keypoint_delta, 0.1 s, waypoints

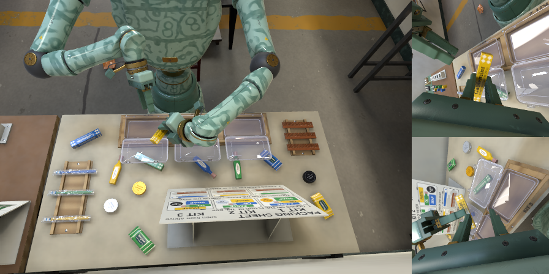R -153 719 469, 20 78 -59, -56 59 59, 40. L -93 745 396, -60 71 37, 60 71 -37, 20. Base. Camera 883, 5 89 45, 100 -6 0

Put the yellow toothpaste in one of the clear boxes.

R427494456437560542459528621 L447482517546520501560543508 B500500500
